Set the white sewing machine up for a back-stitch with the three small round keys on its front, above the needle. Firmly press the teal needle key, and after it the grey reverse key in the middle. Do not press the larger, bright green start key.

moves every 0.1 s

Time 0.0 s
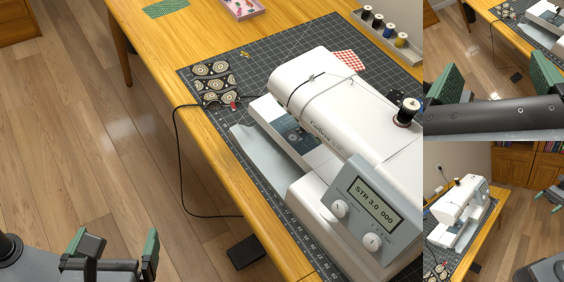C552 R466638315508532594599488496094e385620303

R500500500500500500460
R505502506501502500460
R513506514503504500460
R522510524504507499500
R529513531505509499460
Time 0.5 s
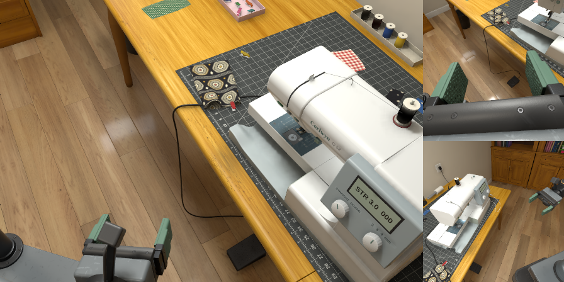C552 R473641323515528595599488488079e385620302

R532514534506510499460
R534515534507511499460
R534515534507511498460
R533515534506511498460
R533515535506511499460
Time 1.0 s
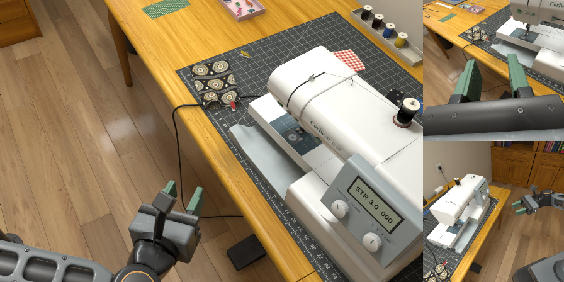C552 R490650343534516593594489468034e391619300

R533515534507511499461
R534515534507511499500
R534516534506511498500
R534516534506511498500
R533516533507511499500
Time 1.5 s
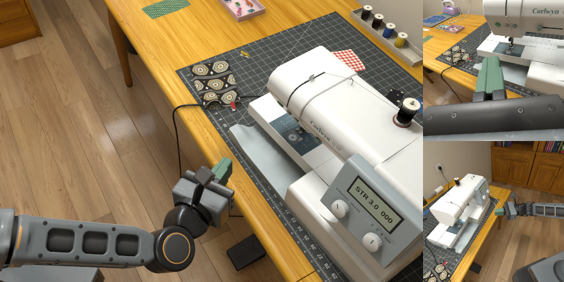C552 R508658362551505586586492449000e405621303

R533516533507511499500
R534516532506511499500
R534517532506510498500
R533518532507510498500
R529517527506510499500
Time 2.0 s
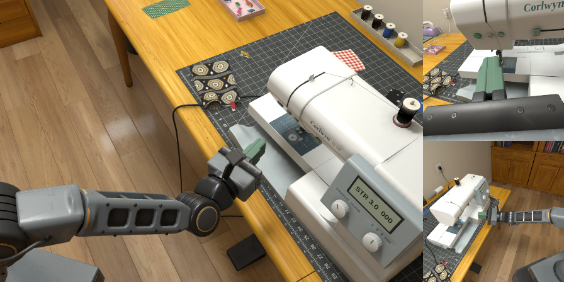C552 R525668380566494575575498434000e422628313

R522514519504508499500
R513509510503505499500
R505504504
hold
hold
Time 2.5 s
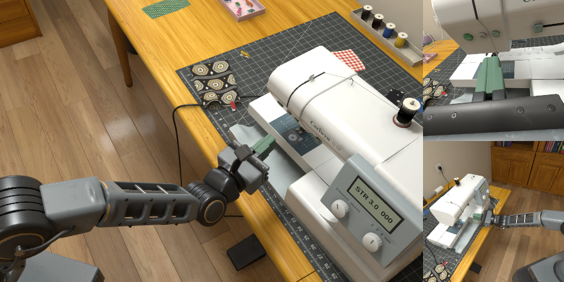C552 R530671384571491570571500429000e428632318

R502500501
R507501505
R513502511
R518502516
R520501519
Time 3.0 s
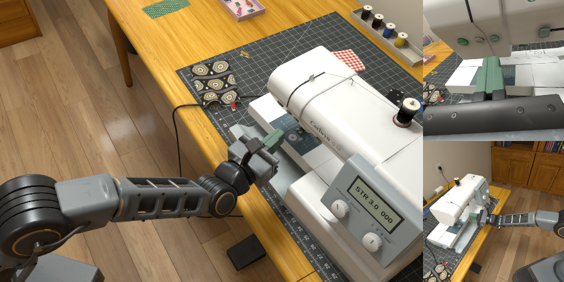C552 R536672390571491570571500429000e433635321

R518499516
R515496512
R511495508
R508496505
R505496503
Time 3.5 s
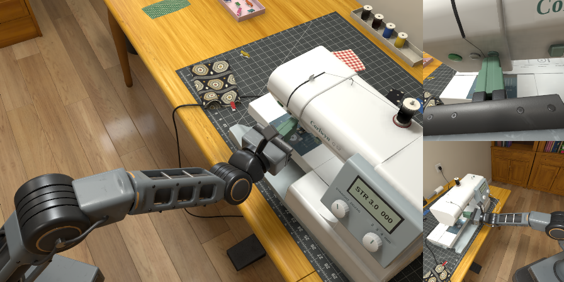C552 R542670396571491570571500429000e438641324

R504496502
R504496502
hold
hold
hold
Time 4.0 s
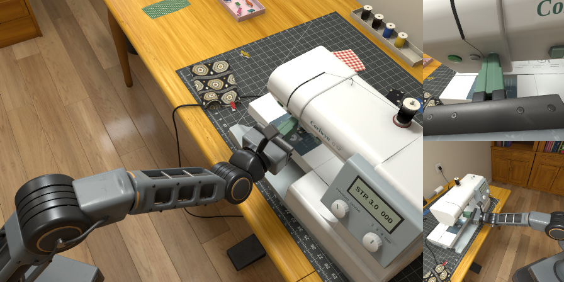C552 R542670396571491570571500429000e438641324

R498500498
R492503496
R488504499
R489504505
R492502511
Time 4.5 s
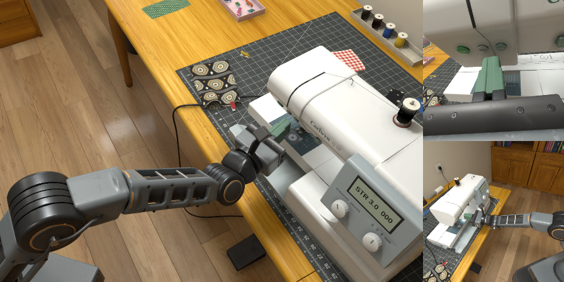C552 R538671396571491570570500429000e436639324

R495499513
R501496510
R505496506
R506496504
R505496504
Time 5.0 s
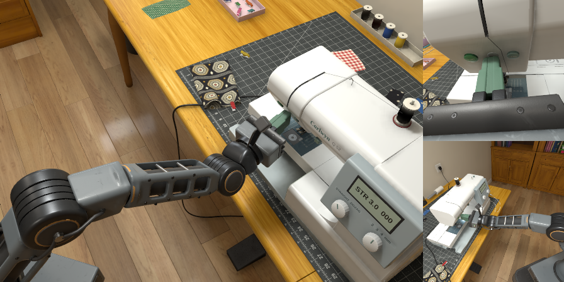C552 R539670401571491570571500429000e436640326

hold
R503497502
hold
hold
R497501498
R491505494
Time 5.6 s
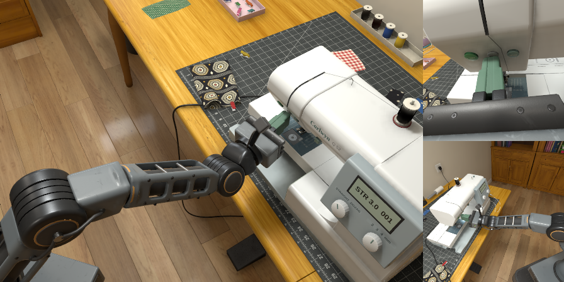C552 R538670400571491570571500429000e436640326

R486505489
R486504488
R491502492
hold
hold
hold
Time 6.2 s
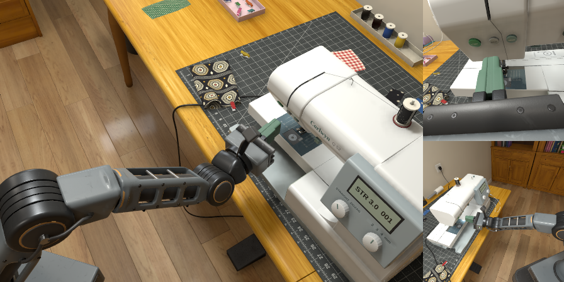C552 R534672396571491570571500429000e433637324

R495499495500500500540
R489499489500500500540
R486498486500500500540
R486498487500500500540
R486498488500500500540
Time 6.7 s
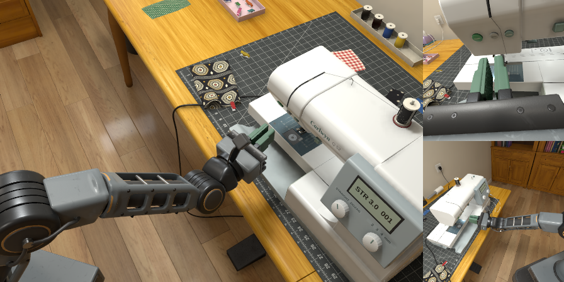C552 R528671391571491570570500429012e428633320

R487499488500500500540
R489499489500500500540
R491499491500500500540
R495499495500500500540
R498499499500500500540
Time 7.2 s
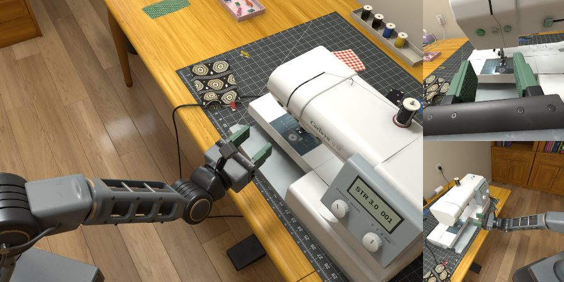C552 R523671385571491570570500429057e424629317

R500500500500500500537
hold
hold
hold
hold
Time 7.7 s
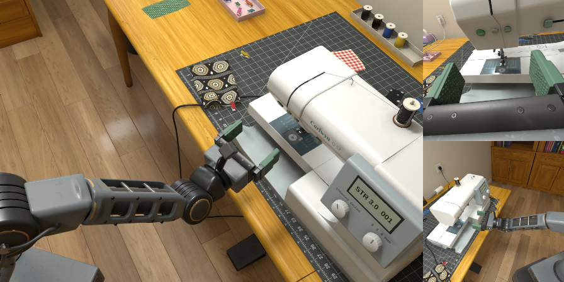C552 R523671385571491570570500429094e424629317

hold
hold
hold
hold
hold
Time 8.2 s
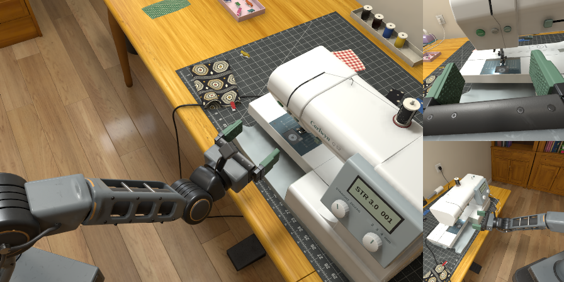C552 R523671385571491570570500429094e424629317

hold
hold
hold
hold
hold
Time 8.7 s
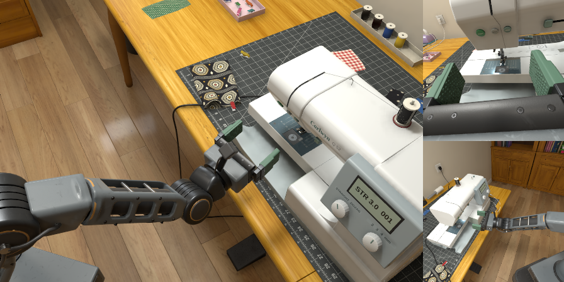C552 R523671385571491570570500429094e424629317

done
